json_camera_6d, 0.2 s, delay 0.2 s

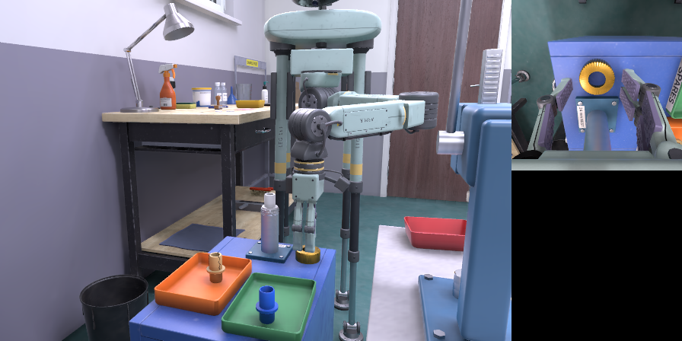R 114 147 843, 1 98 20, -34 19 -92, 68. Camera 363, -1 -98 -20
{"arm": {"position": [0.114, 0.147, 0.843], "rotation": [0.942, 0.055, -0.332, -0.336, 0.189, -0.923], "gripper": 0.068}}

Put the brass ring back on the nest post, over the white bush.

{"arm": {"position": [0.114, 0.148, 0.842], "rotation": [0.943, 0.053, -0.327, -0.331, 0.186, -0.925], "gripper": 0.068}}
